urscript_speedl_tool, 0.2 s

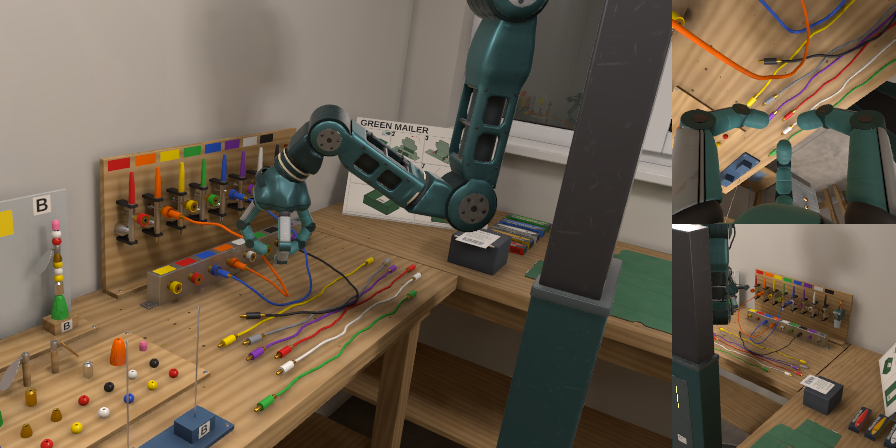R -59 404 975, 0 100 0, 95 0 -30, 35, tips 0 -28 137, 22 13 136, -22 13 137. Base. Camera 1403, 3 32 95, 99 -10 0

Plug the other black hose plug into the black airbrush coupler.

speedl(in_tool([-0.009, 0.017, 0.128, -0.01, 0.00, -0.02]), a=5)
rq_move(200)
set_thumb([0.000, -0.006, -0.001])
set_index([-0.019, -0.015, -0.010])
set_middle([0.020, -0.011, -0.014])
set_base([0.000, 0.000, 0.00])
